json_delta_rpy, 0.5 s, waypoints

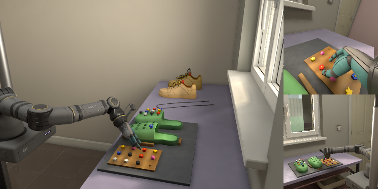R 644 109 55, 56 18 -81, 31 -95 0, 21, tips 13 16 105, 12 63 106, 6 37 62. Base. Camera 919 -798 617, -26 91 -33, 96 27 -1

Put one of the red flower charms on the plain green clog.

{"arm": {"position": {"x": 10.8, "y": 3.8, "z": -11.3}, "rotation": {"roll": 0.0, "pitch": 0.1, "yaw": -0.2}, "grip": 0.15, "thumb": {"thumb_x": 0.0, "thumb_y": 6.0, "thumb_z": 0.0}, "index": {"index_x": 0.0, "index_y": -7.0, "index_z": 0.0}, "middle": {"middle_x": 0.0, "middle_y": 0.1, "middle_z": -0.6}}, "base": {"forward": -0.3, "left": -0.3, "turn_left": 0.0}}
